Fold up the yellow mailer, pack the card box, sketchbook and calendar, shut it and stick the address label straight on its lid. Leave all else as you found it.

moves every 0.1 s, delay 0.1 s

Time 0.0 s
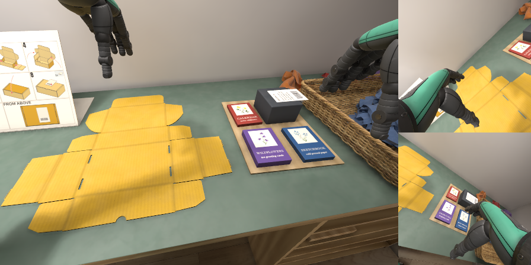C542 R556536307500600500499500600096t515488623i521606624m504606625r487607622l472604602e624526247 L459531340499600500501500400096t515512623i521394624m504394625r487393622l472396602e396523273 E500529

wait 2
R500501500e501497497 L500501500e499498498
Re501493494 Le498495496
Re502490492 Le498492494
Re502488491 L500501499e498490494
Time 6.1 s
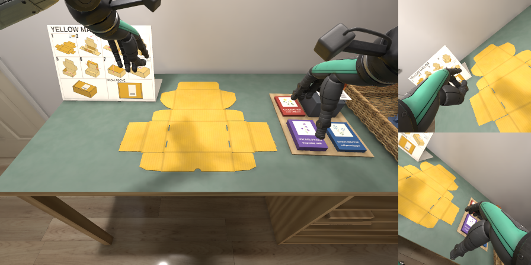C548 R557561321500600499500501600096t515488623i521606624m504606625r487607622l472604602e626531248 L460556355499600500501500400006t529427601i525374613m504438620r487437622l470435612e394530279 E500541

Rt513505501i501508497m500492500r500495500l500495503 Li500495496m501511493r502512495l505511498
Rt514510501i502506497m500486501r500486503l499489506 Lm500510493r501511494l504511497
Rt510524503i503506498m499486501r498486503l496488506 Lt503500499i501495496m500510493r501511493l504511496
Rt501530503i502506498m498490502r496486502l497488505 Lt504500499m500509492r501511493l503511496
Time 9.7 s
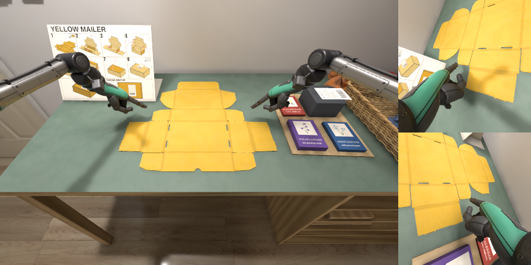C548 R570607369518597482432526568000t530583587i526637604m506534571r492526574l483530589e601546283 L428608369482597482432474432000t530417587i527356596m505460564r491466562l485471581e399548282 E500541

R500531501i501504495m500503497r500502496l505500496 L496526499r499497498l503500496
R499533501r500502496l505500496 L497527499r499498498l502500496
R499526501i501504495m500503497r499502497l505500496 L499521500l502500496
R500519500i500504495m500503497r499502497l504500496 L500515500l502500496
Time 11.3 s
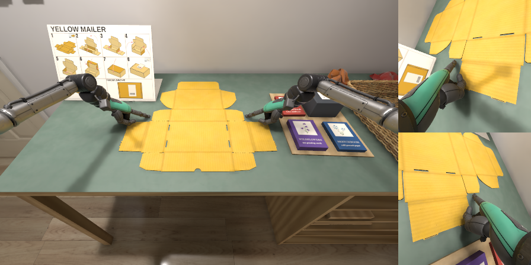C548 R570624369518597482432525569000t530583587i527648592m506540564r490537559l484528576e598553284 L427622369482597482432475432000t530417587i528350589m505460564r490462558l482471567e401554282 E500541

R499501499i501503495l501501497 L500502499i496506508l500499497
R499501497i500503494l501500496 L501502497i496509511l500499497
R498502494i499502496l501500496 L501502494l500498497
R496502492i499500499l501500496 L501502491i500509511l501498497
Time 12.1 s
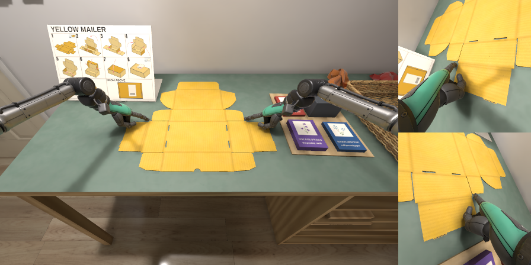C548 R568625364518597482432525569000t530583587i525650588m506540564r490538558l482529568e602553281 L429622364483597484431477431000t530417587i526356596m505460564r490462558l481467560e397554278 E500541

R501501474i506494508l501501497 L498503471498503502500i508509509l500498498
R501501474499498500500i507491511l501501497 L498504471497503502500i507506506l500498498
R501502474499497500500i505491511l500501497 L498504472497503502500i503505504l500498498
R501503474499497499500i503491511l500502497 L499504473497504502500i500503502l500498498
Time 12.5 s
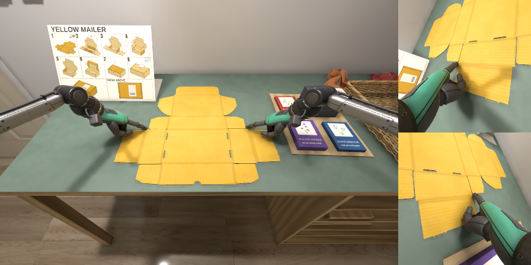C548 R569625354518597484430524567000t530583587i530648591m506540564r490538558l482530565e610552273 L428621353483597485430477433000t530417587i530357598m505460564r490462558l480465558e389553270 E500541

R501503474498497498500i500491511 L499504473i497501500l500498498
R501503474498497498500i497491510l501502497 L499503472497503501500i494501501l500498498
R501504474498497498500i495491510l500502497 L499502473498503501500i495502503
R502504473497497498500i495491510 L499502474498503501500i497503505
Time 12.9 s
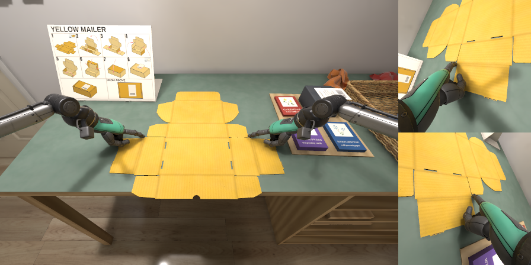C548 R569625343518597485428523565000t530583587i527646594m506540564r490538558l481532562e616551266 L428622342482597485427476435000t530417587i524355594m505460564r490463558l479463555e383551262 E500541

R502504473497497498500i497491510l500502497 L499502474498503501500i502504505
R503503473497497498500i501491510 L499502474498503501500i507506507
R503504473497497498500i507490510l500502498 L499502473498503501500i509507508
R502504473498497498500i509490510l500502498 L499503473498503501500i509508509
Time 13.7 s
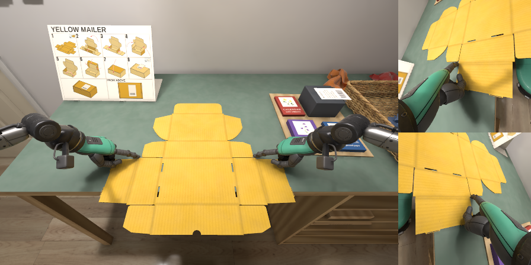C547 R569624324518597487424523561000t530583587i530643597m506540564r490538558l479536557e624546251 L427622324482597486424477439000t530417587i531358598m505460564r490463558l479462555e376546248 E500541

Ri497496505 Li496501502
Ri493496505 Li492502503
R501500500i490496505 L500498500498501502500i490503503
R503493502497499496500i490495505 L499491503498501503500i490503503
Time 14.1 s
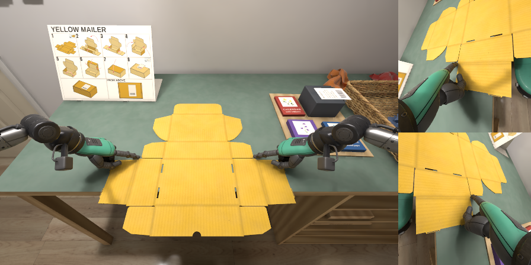C547 R569624324518597486424523560000t530583587i528644596m506540564r490538558l479537555e624546251 L427622323481597485424476440000t530417587i527356596m505460564r490463558l479462555e376545248 E500541

R504486505496499496500i491497502 L498485506498501503500i492504503
R504483506497499497500i497504495 L499481506498501502500i501500500
R503486504498499497500i504504495 L500484504i506498498
R501492501i507502498 Li508497497
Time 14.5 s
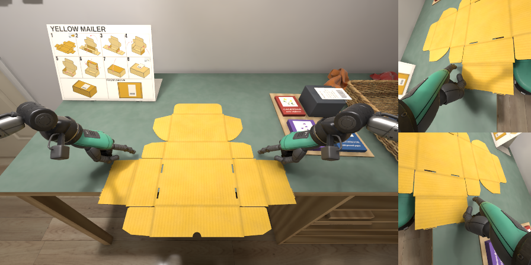C548 R571618325522596483424528558000t530583587i519643597m506540564r490537558l479537555e624545252 L426615324478596483423473442000t530417587i520359599m505460564r490463558l479462555e376545248 E500541

Ri506499501
hold
hold
Rt501500501m500500501
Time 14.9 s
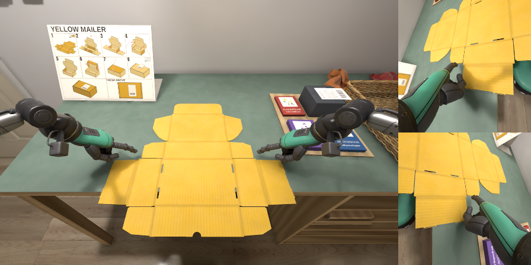C548 R571617325523596482424530558000t530583587i526643597m506540564r490537558l479538555e624545253 L426614324478596483424472442000t530417587i526357597m505460564r490463558l479462555e376544249 E500541

R500500500t508504501m500497515r500498504l500500501
Rt516509500m499520551r500503534l501499516
Rt520514494m499574559r496542561l494516542
Rt517516487m499608526r492600540l482558545
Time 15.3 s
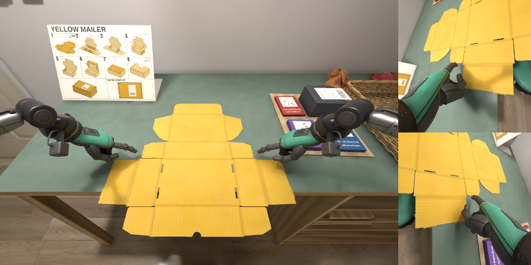C548 R571617325523596482424530558000t542589589i526643597m505544599r491534579l480536564e623545253 L426614324478596483424472442000t530417587i526357597m505460564r490463558l479462555e376544249 E500541

Rt510513484m500589493r493603505l479583515
Rt503508490m500550479r497567478l485566491
Rt500504495l495533482
Rt500501500m500508492r500506494l501510491
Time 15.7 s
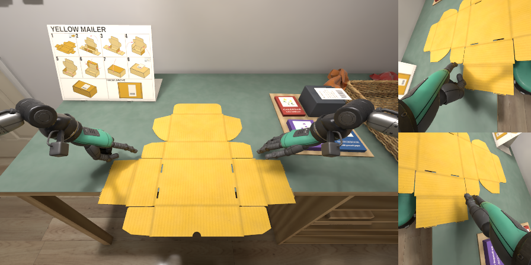C548 R571617325523596482424530558026t555604574i526643597m504647609r483641601l458616592e623545253 L426615324478596483424472442000t530417587i526357597m505460564r490463558l479462555e376544249 E500541

R494500495503502503500l502504495 L499500502501501499500
R484500487507507506500l502501499 L497501506502504496500
R477499481510510509500t501499500l501499501 L496501509503505493500
R474499479511511510500t501500500m500500499l500502497 L497501510504505493500
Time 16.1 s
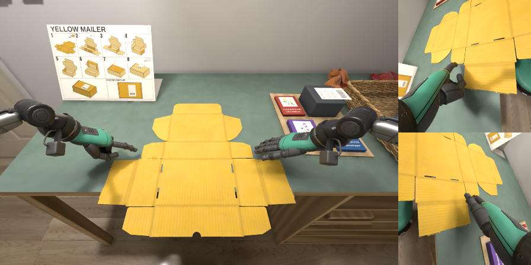C548 R566618322517598487427521565029t555604574i526643597m504653602r483645598l460621588e625544249 L426615326481597486420476444000t530417587i526357597m505460564r490463558l479462555e376545249 E500541

R473500479511511510500t500499500m500500499l500499500 L497502511504506493500
R472501480511511510500t499500500l499503495 L496503511504506493500
R470503481510510510500t499500500 L496503510503505493500
R466507481510510509500 L496502510503505493500
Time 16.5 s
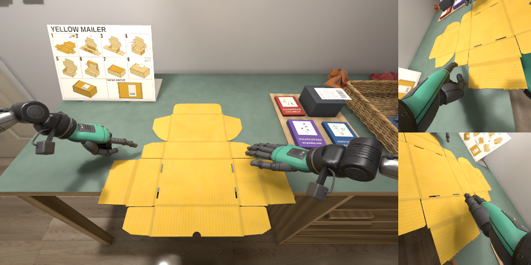C548 R556618315503600501435501576029t555604574i526643597m504653602r483645598l461619590e627541240 L425616331490599492415487450000t530417587i527357597m505460564r490463558l479462555e376546250 E500541

R462510482510509508500 L496502510504505493500
R458513485510508507500 L497502510504505493500
R456516488510508506500 L497503511503505493500
R455517489510508506500e482545519 L497504511503505493500
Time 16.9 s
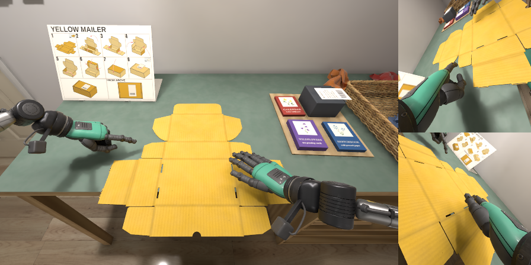C548 R539622307492598516447483583029t555604574i526643597m504653601r483645598l460620588e626547242 L424617335500600497410499456000t530417587i527357597m505460564r490463558l479462555e377548251 E500541

R457517490509508506500e478546517 L497504511504505493500
R463518493509507505500 L498504511504506493500
R471520496507505503500 L499505511503506493500
R479519500506504502500 L500506511503505493500
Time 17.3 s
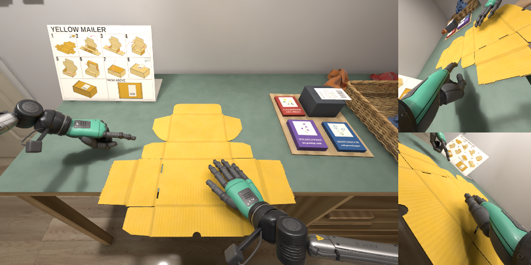C548 R519631303486594531459466585029t555604574i526643597m504653601r483645598l460621588e617567249 L423619341512599503407513465000t530417587i527357597m505460564r490463558l479462555e380552254 E500541

R486518503505504502500 L501507512503505493500
R489518503504504501500 L502508512502505492500
R489519503503503501500 L504510512502505492500
R488519503503503501500 L505511513502505492500
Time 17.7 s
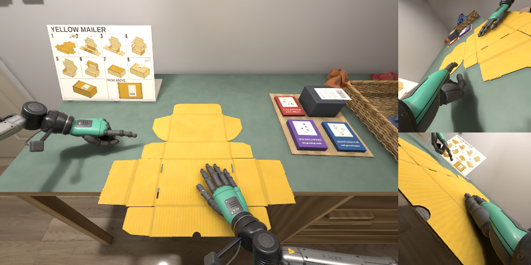C548 R512639304486591539465459584030t555604574i526644596m504654601r482645597l460621587e609578249 L424622346524597505407525473000t530417587i527357597m505460564r490463558l479462555e384557260 E500541

R490519502502502501500i501499501 L504510511502504494500
R495517500l501500499 L502505507
Rt501500501i501498502m501498502r500498502 L500502503500500499500
R499516499497500497500t501499502m501498503r500498503l502497503
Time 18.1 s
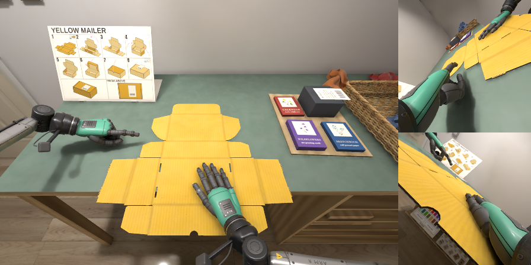C547 R508640306483588544469453582029t553605573i526645595m504655600r482646595l459624584e605583249 L426625350532595506408532478000t530417587i527357597m505460564r490463558l479462555e390563267 E500541

Ri501498503r501497504l501499500 L499502501500500500500
R500516501499500497500t502498502l502497503
R500517504504500497500i502498503m501497504l502499499 L499501502
R501517506509500496500r502497504e492508501
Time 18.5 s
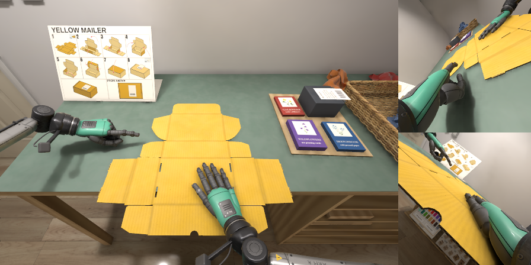C547 R508640306483587546469451581030t555604574i526644596m504654601r481646596l459623585e604584249 L426625350532595506408532478000t530417587i527357597m505460564r490463558l479462555e390563267 E500541

R501517508511500496500i502499501r502498503l502498500
R501516509512500496500r502496504l501499500
R501516510512501496500t503498502m501496504r502495506
R501515510512501496500i501498502r502495505
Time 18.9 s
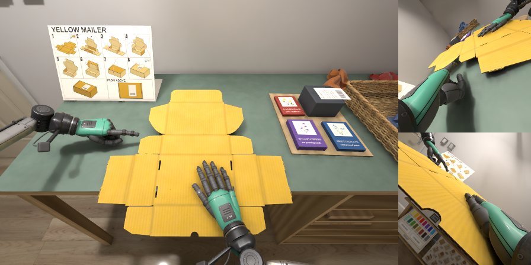C547 R508640308482578560469437572030t555604574i527645596m504655600r482647596l461623583e603586248 L426624350532595506408532478000t530417587i527357597m505460564r490463558l479462555e390562267 E500541

R501515511512501496500i501497503m501496505l500499502
R501514511511500496500i500497503m501496505
R502514509506500495500i500497504m501495505r502495505
Ri500497504m501497503r502495505l500499502
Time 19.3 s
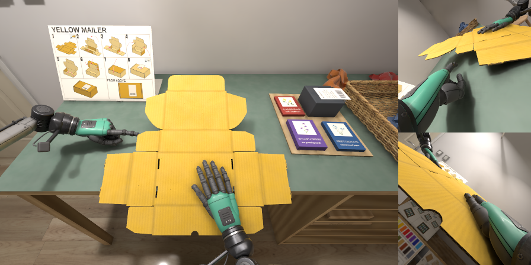C547 R508639311482563576470423556030t555604574i527644596m504655601r482646596l460624583e599589248 L426624350532595507408532478000t530417587i527357597m505460564r490463558l479462555e390562267 E500541

R502515507m502496504r502495505l500499503
Rm502495505r502495506
Rm502495506 L504502503
Rr502495506l501498502 L520502503e500498502
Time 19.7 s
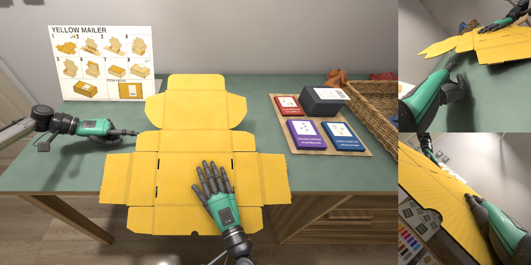C547 R508639311482562576469423556030t555604574i527644596m504654601r482646596l460624584e599589248 L426624350532595507408532478000t530417587i527357597m505460564r490463558l479462555e390562267 E500541

Ri500497503l501497503 L535503504500501500500e503500504
Rr502495506l500497502 L542503505500502500500e506503506
Rt503498501i501498502m502495505l500498502 L543504504e507505507
Ri501497502 L542504505500501499500e508505508
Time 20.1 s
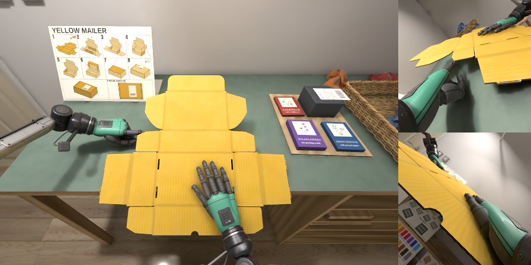C547 R508639312482562576469423556029t555604575i527643597m504654602r482645597l460623585e599589248 L441625351531595506407532480000t530417587i527357597m505460564r490463558l479462555e391563268 E500541

L539501505500502498500
L529496503500506494500
R501516506497501496500i500498502r501495505 L517491502501509491500
R501516503491501496500t504497502i500499502 L507495501501507494500
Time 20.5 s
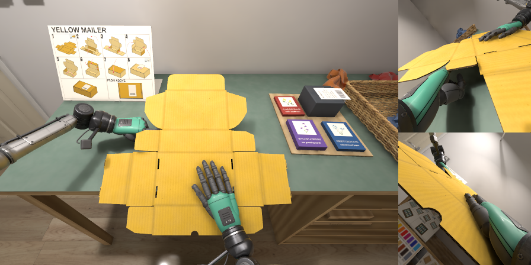C547 R508639311482562576469423556029t555604574i527643596m505653602r483645597l461623585e599589248 L456624352537593504408537486000t530417587i526357597m505460564r490463558l479462555e395565272 E500541

R501516500485501496500i500499502 L502499501
R501516499482501496500i499498502r501494506 L501501500i501500501
R502516498481500495500i499497504l499497503e505494505 L501501500500501500500i503501501
R503515497480499494500i499496504m501494507r501493507 L500500500500502500500i504500500
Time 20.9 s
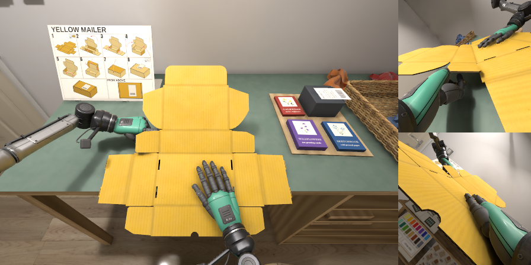C547 R508639309483574565469433567030t555604575i527644595m505654600r483646596l461624584e602587247 L457623351540591503409541490000t530417587i525358599m505460564r490463558l479462555e397566273 E500541

R504515496479497494500t504498501i499496505l499497504 L500499500i505497496
R504514496479496494500m501494507r501493508l499497504 L500499500500501500500i505493491
R505514495479496493500m501494507r501494507 L500500499i504491489
R506514495479496493500t503498502r502494507l500498502 L500499500500501499500i500492489
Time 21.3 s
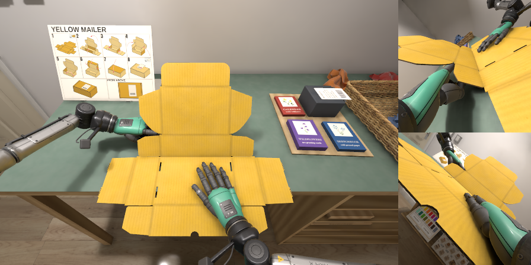C547 R509639306484587547465451579030t557604574i526644596m503654602r481645597l459622586e605583249 L457623350540592502409540492000t530417587i529357597m505460564r490463558l479462555e398566273 E500541

R506514495481495494500m502494506 L500500500i497495492
R505515496485496495500m502493508 L500501500500501500500i495500499
Rt502498502i501494507m503491509r503492509 L499499499500502501500i495505506
Rt501499502m503491510 L497491492500506504500i498504506
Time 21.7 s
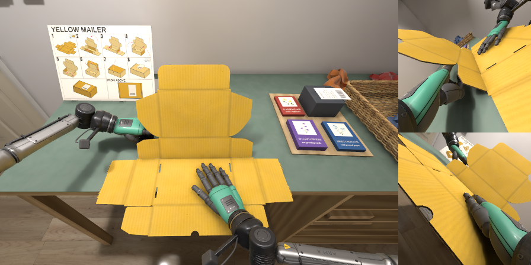C547 R510639304485592535461462584033t558603574i526646594m503656598r482647595l460623585e608579251 L457623349540591501409540493000t530417587i525352590m505460564r490463558l479462555e397566273 E500541

Rt500499502i501493508m503490511r503491510l500497503 L495483484500510507500i503503505
Ri501492509m503490511r503490510 L495480479500509511500i508504505
Rt498499502m503489512 L495481477500507513500i509504505
Rt499499502r502490510l500498502 L496485474500504513500t500500499i510503503
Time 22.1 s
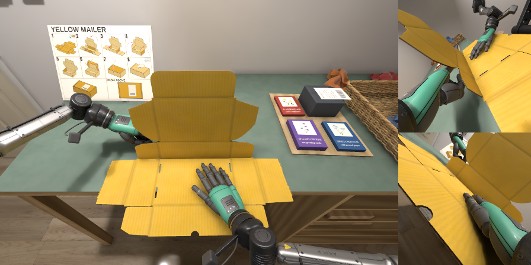C547 R510639304485592536461461583033t558603575i527645595m504656599r482646596l460622585e608579250 L455616342528596497404528503000t530417587i526358599m505460564r490463558l479462555e393561271 E500541

Rt498500501i500492509m503488512r502490511 L496489473501501513500t500502500i509500500
Rt499500501i500491509m503488512 L496493471501499515500t500501499i508497495e482480484
Rm503487513l500498502 L497494472500498516500t500500499i504497495
R502518498t498500501i501491509r503489511 L498496475500498517500t500499500i499496495
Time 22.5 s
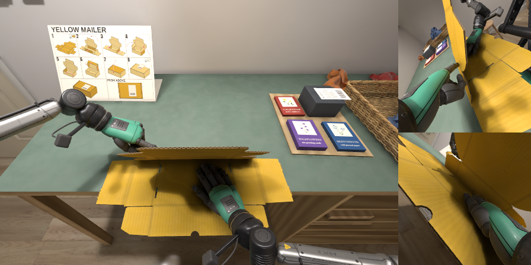C547 R510639305485592536461461583032t558603575i527645595m504655600r482646596l460622586e608579251 L452612329506600499400506503000t530418587i531358599m505460564r490463558l479462555e385553264 E500541

Rt497501501i501491510l500498502 L499497479500499517500i495496494
Rm504487513l500499502 L500497483499499517500i492497496
Rt497501500m504486514 L501498487499499516500i494499499
Rr503489511 L501500493500500511500i501502504
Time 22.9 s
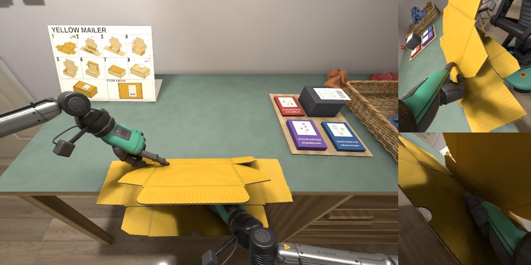C547 R510639305485592536461461583031t557603575i527645596m504655600r482646597l460622586e608579251 L451610321481598498402481498000t530417587i520353591m505460564r490463558l479462555e382548262 E500541

Rt498501500l500499501 L501502498i510504507
Ri501490510l500498502 L501504500499501502500i509508511
Rm504485514 Li509508510
Ri501491509m504485515l499499501 Li509506507
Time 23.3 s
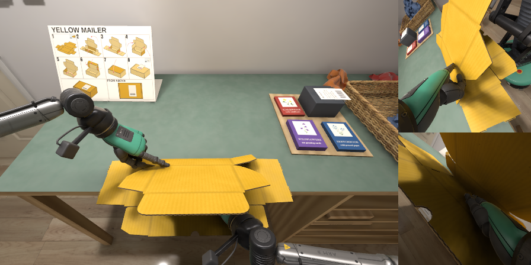C547 R510639305485592537461461583030t555604575i527644596m504655600r482645597l460622586e608580251 L451608320476597499403476496000t530417587i519354594m505460564r490463558l479462555e382548262 E500541

Rt501500500i500490510r502488511l499499500 L499506505499503498500i510502503
Rm503485515 L498506514499504491500
L498506521499504487500i510502502
Ri500490510m503485514r502488512l499500500 L499505526499504485500i510499497
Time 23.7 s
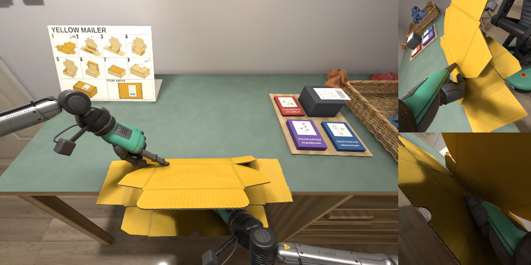C547 R510639305485592537461460583030t555604575i527644596m504654601r482645597l460622586e608579251 L451609323486599498401486499000t530417587i526355596m505460564r490463558l479462555e382548262 E500541

Rt501500500 L499505532500503484500i508497495
Rt500500499i501489510 L499507538500502484500i503496495e514510517
Rm504484515l500499501 L493510539500500487500i496496495e516511518
Rl501500500 L484511537500496492500i490496494
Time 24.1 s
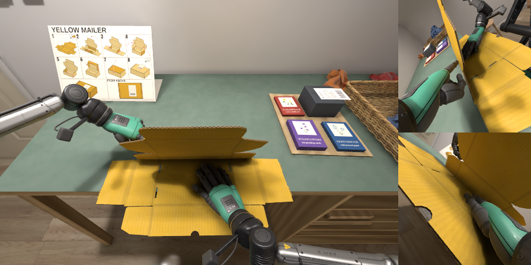C547 R510639305485592537461460583030t557603574i527644596m504654601r482645597l459622586e608579251 L452611336510599498401510503000t530417587i534353592m505460564r490463558l479462555e386553267 E500541

Rt498501500i500489511 L473510526500493496500i490498497
Rt499500500i500488511l501500501 L463506513501493499500i495501501
Rt498501500m503484515l500501500 L458504504501493500500i501500500
Rt501500500i500489511 L457502501500494500500i503500500
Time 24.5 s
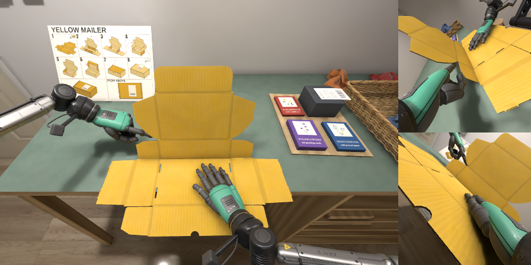C547 R510639305485592537461460583029t555604574i527643596m505654601r483645597l460623586e608579250 L440614345516599499401516494000t530417587i524354594m505460564r490463558l479462555e389556269 E500541

Rt501500500i500488512m503483515 L458501500500494501500i503499499
Rl500501498 L458501500500494501500e490492488
R502516497i500489511 L465500498500495500500i501500500
R502513497r502489511 L478497495500497499500
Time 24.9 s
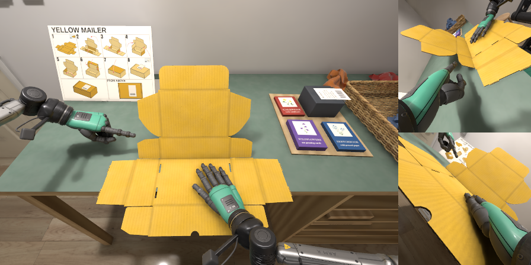C547 R510638305485592537461460583029t556604574i527643597m504653602r482644598l460623586e608579250 L422615344516599501402516485000t530417587i527353593m505460564r490463558l479462555e384554263 E500541

R502509497m503484515l500501499 L487494493500498499500i500501501
R502507497m503484514l499501498 L489493493500498499500
R502505497i500492508r502491508 L489493493i500501501
R502503497m503487512r502492508 L489494492500499498500i500502502
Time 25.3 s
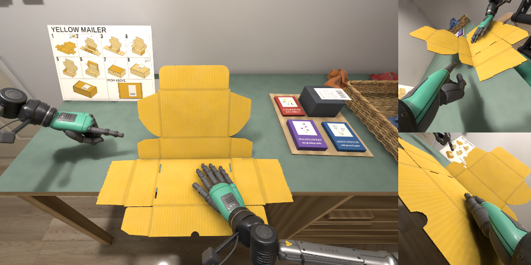C547 R510637305486593534460463584026t556604574i527640601m505650605r483641601l460622586e608579251 L416612340517598502403517482000t530417587i527355594m505460564r490463558l479462555e381551258 E500541

R507498500492494496500i499493506m503487511 L492495490500498498500
R516493505492487495500i499493506m502489510 L494497488500497498500
R522489509492483495500i499495504r501495504 L497499486500498498500
R524486511493483496500i499498502m500494505r499498501 L498500485500498498500
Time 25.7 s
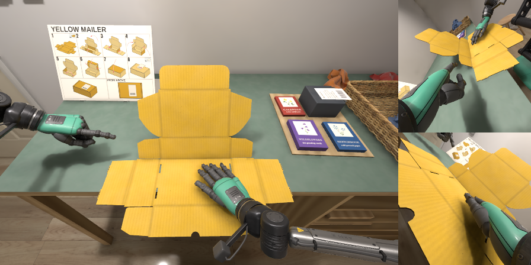C548 R514633306486595527449470581020t556604574i527634606m508645611r485636607l460621588e612573252 L413610336520598503404520479000t530417587i527357597m505460564r490463558l479462555e378549252 E500541

R524483512494483496500i500504496m499497502r499502498 L498500485500497498500
R523481512495483497500i500508493m498501499r498507493 L498500485500497498500
R522480512496484498500i500508492m498510491r499508492 L497500485501498498500
R521481511497484498500i500506494r499508492 L497500485501498498500
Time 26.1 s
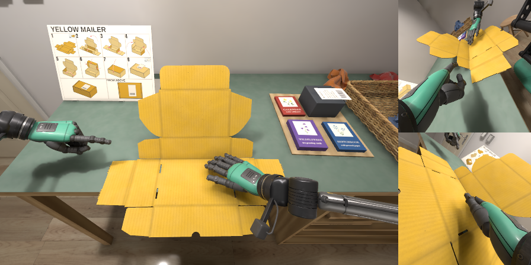C548 R524626311486598517429478567021t556604574i526639602m506642613r483639604l460621588e620557253 L412610329522597505406523475000t530417587i527357597m505460564r490463558l479462555e375545245 E500541

R520482511497485498500i500503496m498509491e506466505 L497499486500498498500
R518483511497486498500m499505495e503469507 L498500488500498498500
R518484512497487498500 L498500488500498498500
R519484512497487498500 L498500487500497499500
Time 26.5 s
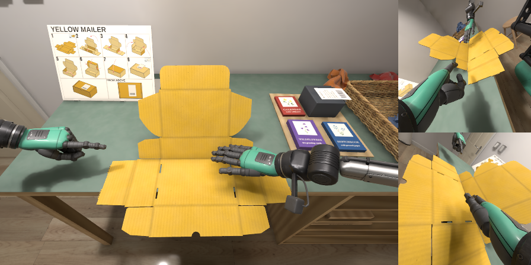C548 R533619315487599510416484551028t556604574i526643597m504653603r483645598l460621588e623543255 L411609323525597507407526473000t530417587i527357597m505460564r490463558l479462555e373542239 E500541

R521482512497485498500 L498500486500497499500
R521481512497483498500 L497500485501498498500
R520481512498483498500 L497500485501498498500
R513486509498489499500 L498500490500498498500
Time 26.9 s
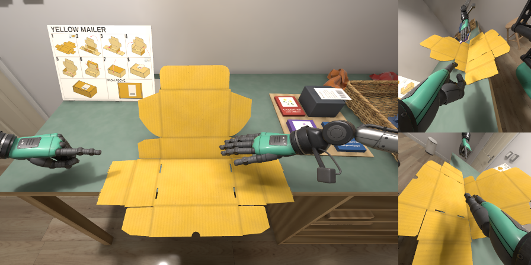C548 R541613320488599504407488534029t556604574i526643597m504653602r483645598l460621588e623538255 L410609318526596508409528470000t530417587i527357597m505460564r490463558l479462555e372537234 E500541

hold
R501500501500499500500 L500500499
hold
R501500499
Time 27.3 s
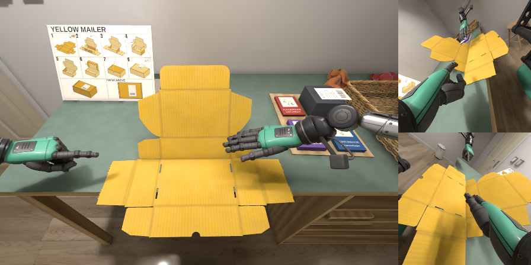C548 R544609322489599501404489525029t556604574i526643597m504653602r483645598l460621588e623538256 L409609315528596509410529468000t530417587i527357597m505460564r490463558l479462555e372535232 E500541

hold
B493500500
B478502499
B464503498
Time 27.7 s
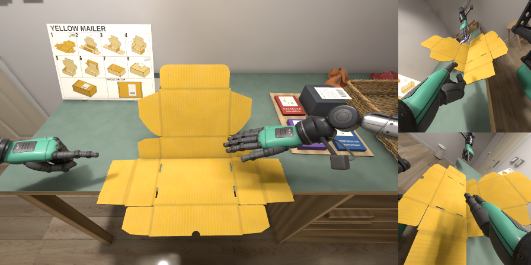C548 R544610321489599501404489525029t556604574i526643597m504653602r483645598l460621588e623538255 L409610315528596508410529468000t530417587i527357597m505460564r490463558l479462555e372535231 E500541

R499496493 B455504497
B454504497
B462503498
B477502499
